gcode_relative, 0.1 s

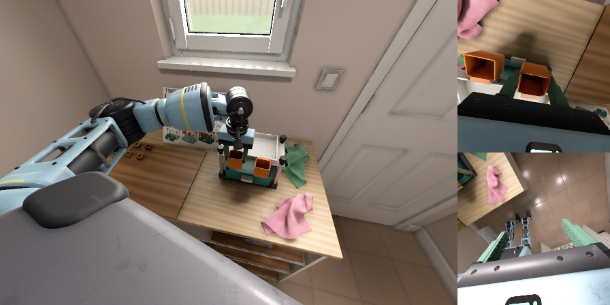R 351 -289 458, 1 1 -100, 0 -100 -1, 110. L 506 192 181, -1 0 -100, -22 98 0, 53. Base. Head 27 44. Camera 153 38 581, 64 33 -70, 46 -89 0

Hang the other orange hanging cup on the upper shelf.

T2 G91 G1 X-0.7 Y0.4 Z-4.5 A0.0 B0.0 C0.0 S43.4
